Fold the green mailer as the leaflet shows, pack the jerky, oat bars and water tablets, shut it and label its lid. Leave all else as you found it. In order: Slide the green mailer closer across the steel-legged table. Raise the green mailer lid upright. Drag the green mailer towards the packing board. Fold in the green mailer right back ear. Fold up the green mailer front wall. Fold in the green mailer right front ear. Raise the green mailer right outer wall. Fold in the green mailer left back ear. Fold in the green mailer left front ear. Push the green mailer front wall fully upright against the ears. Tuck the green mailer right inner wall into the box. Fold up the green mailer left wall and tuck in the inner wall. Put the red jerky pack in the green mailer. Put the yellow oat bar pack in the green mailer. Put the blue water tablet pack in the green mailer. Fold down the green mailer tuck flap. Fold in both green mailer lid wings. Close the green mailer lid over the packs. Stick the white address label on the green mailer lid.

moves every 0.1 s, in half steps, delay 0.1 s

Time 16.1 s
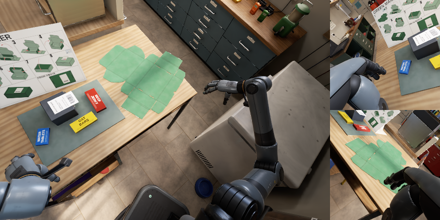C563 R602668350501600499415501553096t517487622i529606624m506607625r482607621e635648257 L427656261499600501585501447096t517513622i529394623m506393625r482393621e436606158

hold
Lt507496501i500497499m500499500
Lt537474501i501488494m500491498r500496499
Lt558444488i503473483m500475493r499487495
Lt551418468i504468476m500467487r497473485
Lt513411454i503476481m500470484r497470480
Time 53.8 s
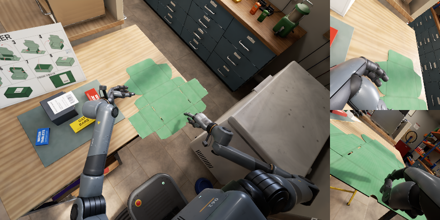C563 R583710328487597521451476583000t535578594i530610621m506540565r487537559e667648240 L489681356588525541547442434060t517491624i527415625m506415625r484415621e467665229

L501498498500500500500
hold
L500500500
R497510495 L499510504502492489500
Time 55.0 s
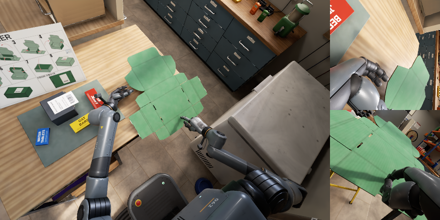C563 R580721326487597521451476583000t535578594i530610621m506540565r487537559e662657237 L488686361581498559540429442060t517491624i527415625m506415625r484415621e471669227

R499506502
hold
hold
L515500513e499488513
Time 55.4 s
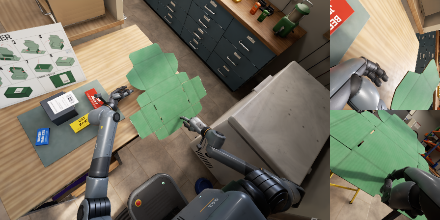C563 R580722326487597521451476583000t535578594i530610620m506540565r487537559e661658237 L488686361581498559540429442060t517491624i527415625m506415625r484415621e471669227

L533500529e505478528
L554500547e524474545
L570500556e544472557
L567500548e547474549
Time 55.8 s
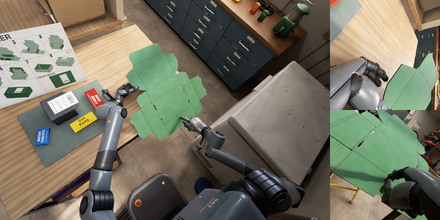C563 R580722326487597521451476583000t535578594i530610621m506540565r487537559e661658237 L499686370581497559540429442060t517491624i527415625m506415625r484415621e476664236

Ri500499500 L553500536
R501492498 L527500518
R497480503 L509500505
R473462534
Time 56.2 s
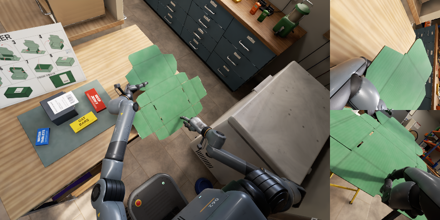C563 R580720326487597521451476583000t535578594i529609620m506540565r487537559e662657238 L506686375581498559540429442060t517491624i527415625m506415625r484415621e482661241

R445448569500502500500e494506601
R429452584503510500500i500501500e469534603
R429466579506518502500e446558580
R452494549e453550541
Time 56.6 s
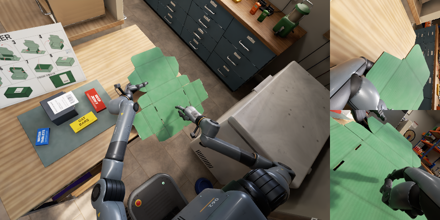C563 R566711343488596524457474586000t535578594i530610620m506540565r487537559e656664258 L506686375581498559540429442060t517491624i527415625m506415625r484415621e482661241

R481520515e475528507
R497530503e487518494
R500532500e491514492
R500532500i500497501e492510493
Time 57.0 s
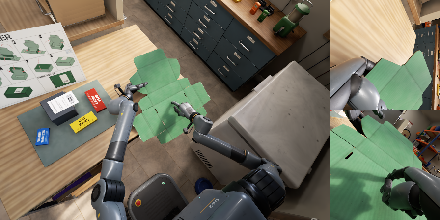C563 R564714345487596526458471586000t535578594i530613619m506540565r487537559e652668259 L507686374581498559540429442061t517491624i527414625m506415625r484415621e482661241

R500532500e493508496
R503526500e497506500 Li500502500
Re500502506
Ri499491504 Li500503500
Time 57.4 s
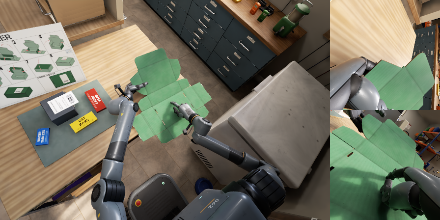C563 R563716345486595527458470586000t535578594i530616618m506540565r487537559e651670257 L507686374581498559540429442061t517491624i527414625m506415625r484415621e482661241

Ri499490504
R500518503i499489505
R492518512i499491504 Li500503501
R484516521i499491504 Li500504501
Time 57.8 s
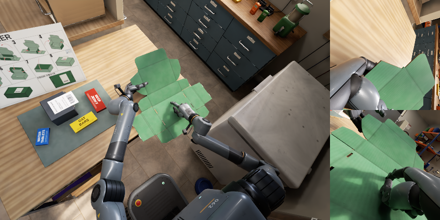C563 R563716347486595527458469586000t535578594i530612620m506540565r487537559e650671258 L506686374581498559540429442061t517491624i527414625m506415625r484415621e481661241

R482516524i499491503
R484518521
R492518512i499492503 Li500504500
Li500504499
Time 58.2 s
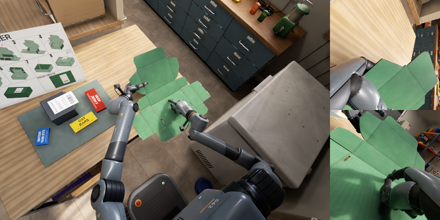C563 R559716351486595528459469586000t535578594i529608621m506540565r487537559e647672262 L506686374581498559540429442060t517491624i527415625m506415625r484415621e481661241

hold
Ri500495502
Ri500496501
R502522501493502496500 L503500500502500501500
R503522500495502496500i500497501 L519484482511504512500
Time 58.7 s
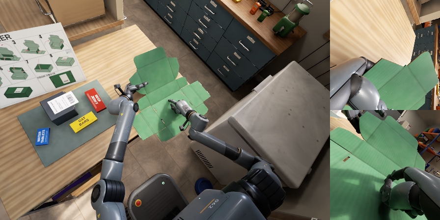C563 R559716351486595528459469586000t535578594i529608621m506540565r487537559e647672262 L506686374581498559540429442060t517491624i527416624m506415625r484415621e481661241

R504522498497500497500 L537468461521508524500
R504522498498500499500 L553460443531510532500i500502500
R504520498498500499500 L559460435538510536500
R504518498i500496502 L558470431542508540500
